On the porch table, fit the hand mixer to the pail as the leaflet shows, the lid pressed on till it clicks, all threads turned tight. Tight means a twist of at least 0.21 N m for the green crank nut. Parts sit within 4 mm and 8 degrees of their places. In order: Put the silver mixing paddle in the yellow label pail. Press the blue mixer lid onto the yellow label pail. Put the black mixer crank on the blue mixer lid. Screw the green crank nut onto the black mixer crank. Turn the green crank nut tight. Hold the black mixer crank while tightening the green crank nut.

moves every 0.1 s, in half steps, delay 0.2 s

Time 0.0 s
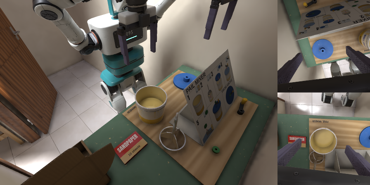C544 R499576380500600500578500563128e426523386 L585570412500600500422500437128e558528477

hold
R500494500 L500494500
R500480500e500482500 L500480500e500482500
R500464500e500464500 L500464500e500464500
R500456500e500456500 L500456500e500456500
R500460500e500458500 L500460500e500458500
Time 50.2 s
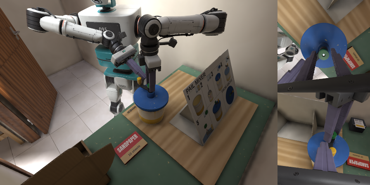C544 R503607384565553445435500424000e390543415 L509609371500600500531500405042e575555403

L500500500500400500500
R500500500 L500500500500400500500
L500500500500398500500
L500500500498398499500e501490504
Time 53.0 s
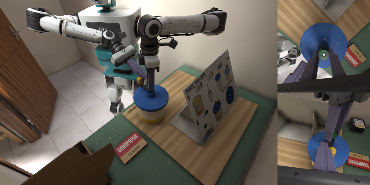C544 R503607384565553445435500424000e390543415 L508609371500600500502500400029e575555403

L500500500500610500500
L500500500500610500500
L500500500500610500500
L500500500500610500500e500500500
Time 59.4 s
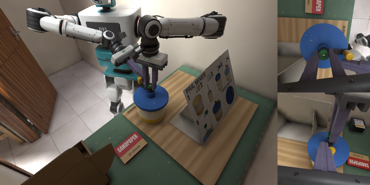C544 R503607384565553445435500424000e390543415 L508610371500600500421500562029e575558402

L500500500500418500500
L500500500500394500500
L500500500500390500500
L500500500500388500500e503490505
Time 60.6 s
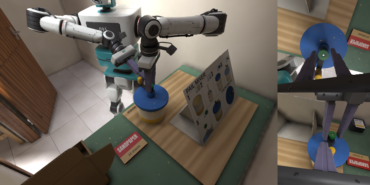C544 R503607384565553445435500424000e390543415 L508610370500600500473500404042e575556402

L500500500500390500500e501490504
L500500500500390500500
L500500500500390500500
L500500500500390500500
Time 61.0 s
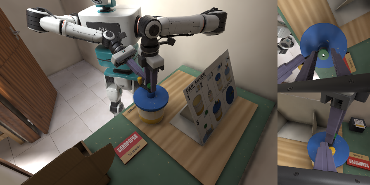C544 R503607384565553445435500424000e390543415 L509610371500600500553500415042e575555403

L500500500500390500500
L500500500500390500500e499494502
L500500500500390500500
L500500500500390500500
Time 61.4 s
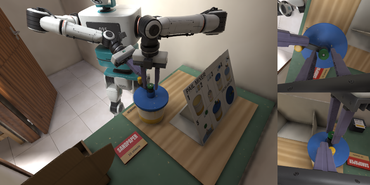C544 R503607384565553445435500424000e390543415 L509610371500600500598500482042e575554403

L500500500500394500460e499494502
L500500500500422500460
L500500500500454500460
L500500500500480500500
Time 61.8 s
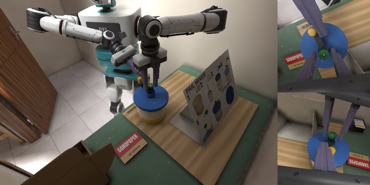C544 R503607384565553445435500424000e390543415 L509610371500600500582500557042e575553404

L500500500500494500470
hold
hold
hold
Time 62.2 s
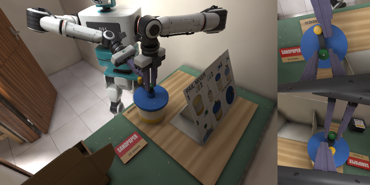C544 R503607384565553445435500424000e390543415 L508610371500600500573500568029e575553404

hold
L500500500500546500500
L500500500500592500500e498498499
L500500500501610498500
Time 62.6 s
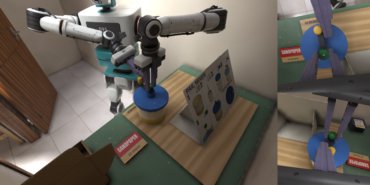C544 R503607384565553445435500424000e390543415 L508610371500600500573500568029e575553404

L500500500500610500500
L500500500500610500500
L500500500500610500500
L500500500500610500500e500500500
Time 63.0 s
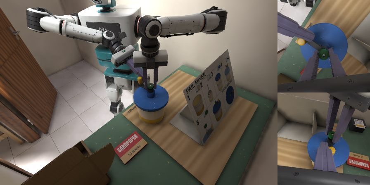C544 R503607384565553445435500424000e390543415 L508610371500600500600500500029e575554403

L500500500500610500500
L500500500500610500500
L500500500500610500500
L500500500500610500500e500500500
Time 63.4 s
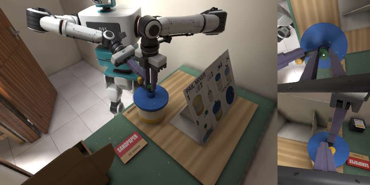C544 R503607384565553445435500424000e390543415 L508610371500600500559500419029e575554403

L500500500500610500500
L500500500500612500500
L500500500500612500500
L500500500500610500500e502502501
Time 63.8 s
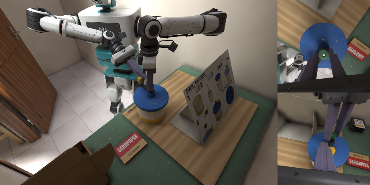C544 R503607384565553445435500424000e390543415 L508610371500600500491500400029e575555403

L500500500500610500500
L500500500500610500500
L501500498500610500500
L501500498500610500500e502502501
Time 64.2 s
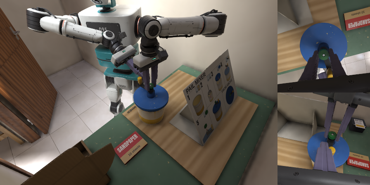C544 R503607384565553445435500424000e390543415 L508610371500600500414500449029e575556402

L500500500500610500500
L500500500500610500500
L500500500500606500513e500500500
L500500500500578500500
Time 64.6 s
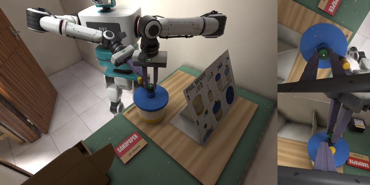C544 R503607384565553445435500424000e390543415 L509610371500600500404500529029e575557402

L500500500500538500500
L500500500500474500500
L500500500500420500500
L500500500500394500500
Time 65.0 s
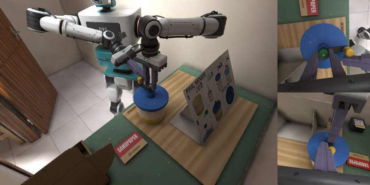C544 R503607384565553445435500424000e390543415 L509610371500600500425500567039e575557402

L500500500500390500500e503490505
L500500500500390500500
L498498499500390500500
L500500500500390500500
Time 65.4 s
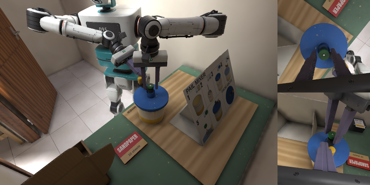C544 R503607384565553445435500424000e390543415 L509610371500600500400500495042e575557402

L500500500499390502500
L500500500499390502500e503496505
L500500500500390500500
L500500500500390500500
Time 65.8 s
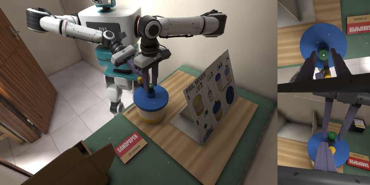C544 R503607384565553445435500424000e390543415 L508610370500600500436500423042e575556402

L500500500500390500500
L500500500500390500500e503490505
L500500500500390500500
L500500500500390500500
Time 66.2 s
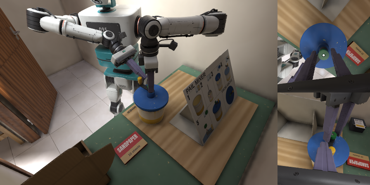C544 R503607384565553445435500424000e390543415 L509610370500600500514500401042e575556402

L500500500500390500500
L500500500500390500500
L500500500500390500500e503492505
L500500500498390499500
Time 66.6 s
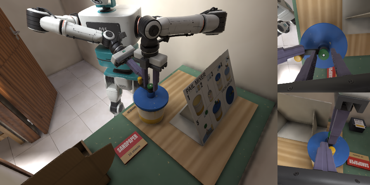C544 R503607384565553445435500424000e390543415 L509610370500600500583500444042e575554403

L500500500498390499500
L500500500500390500500
L500500500500394500460
L500500500500422500460e499494502
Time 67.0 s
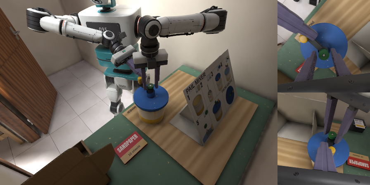C544 R503607384565553445435500424000e390543415 L508610371500600500597500523042e575553403

L500500500500454500460
L500500500500480500468
hold
L500500500500500500500
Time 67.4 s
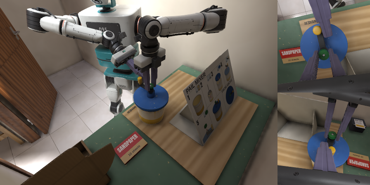C544 R503607384565553445435500424000e390543415 L508610371500600500574500567029e575553404

hold
hold
hold
L500500500500546500500
